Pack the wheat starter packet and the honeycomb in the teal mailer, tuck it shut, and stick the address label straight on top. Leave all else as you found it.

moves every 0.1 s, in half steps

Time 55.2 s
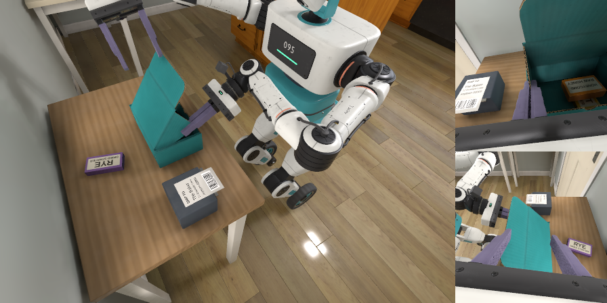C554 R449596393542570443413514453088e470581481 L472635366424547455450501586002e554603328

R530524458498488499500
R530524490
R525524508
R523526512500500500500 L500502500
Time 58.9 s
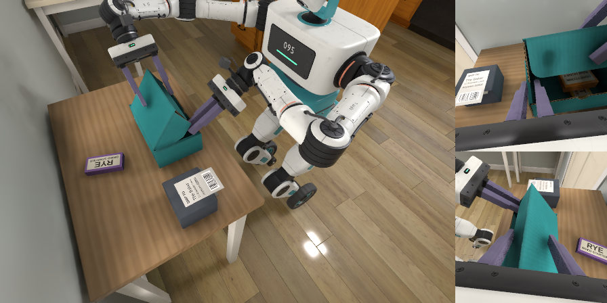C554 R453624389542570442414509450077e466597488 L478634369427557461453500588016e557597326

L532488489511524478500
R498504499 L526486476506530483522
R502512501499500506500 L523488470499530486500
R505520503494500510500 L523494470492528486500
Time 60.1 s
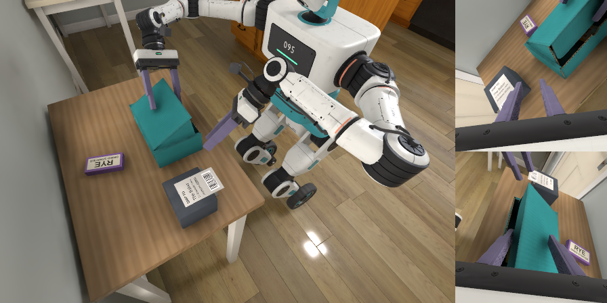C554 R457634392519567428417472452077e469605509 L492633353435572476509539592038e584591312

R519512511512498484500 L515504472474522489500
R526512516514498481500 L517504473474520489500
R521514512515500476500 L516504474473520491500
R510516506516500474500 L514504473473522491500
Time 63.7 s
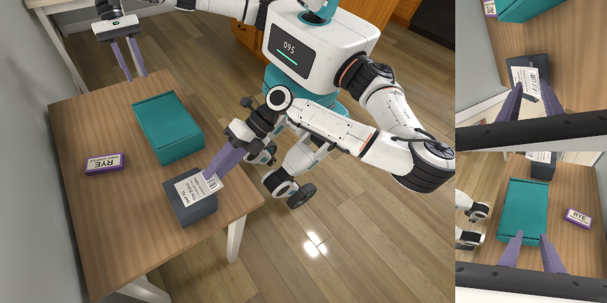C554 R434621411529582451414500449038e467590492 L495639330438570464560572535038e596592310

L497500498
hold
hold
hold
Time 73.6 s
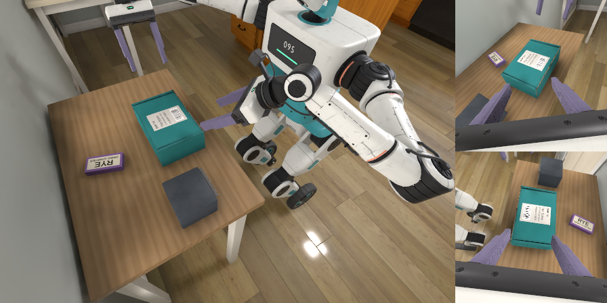C554 R444613416527582449414497449091e469589504 L494617367430564531540500591090e600601308

hold
hold
hold
hold
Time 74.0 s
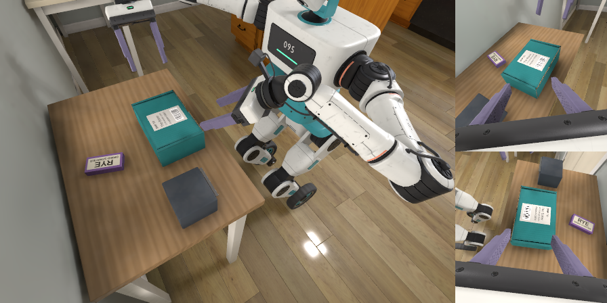C554 R444613416527582449414497449091e469589504 L494617367430564531540500591090e600601308

done
